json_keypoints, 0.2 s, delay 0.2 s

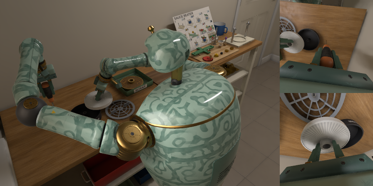R 580 61 100, 33 26 -91, -64 77 -1, 38. L 569 304 258, -1 -1 -100, 28 96 -1, 29. Base. Camera -285 505 797, 61 -52 -59, -68 -73 -6
{"right": {"points": [540.8, 29.6, 208.6, 599.0, 38.7, 100.1, 561.7, 83.7, 99.6]}, "left": {"points": [570.3, 304.4, 378.4, 576.4, 327.4, 258.2, 562.5, 280.3, 258.6]}, "base": [0.0, 0.0, 0.000]}

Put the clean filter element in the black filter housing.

{"right": {"points": [540.3, 42.6, 209.1, 597.2, 53.3, 100.5, 562.6, 95.2, 100.1]}, "left": {"points": [570.2, 304.5, 378.7, 572.3, 313.7, 258.6, 566.5, 294.2, 258.8]}, "base": [-0.1, -0.1, 0.000]}
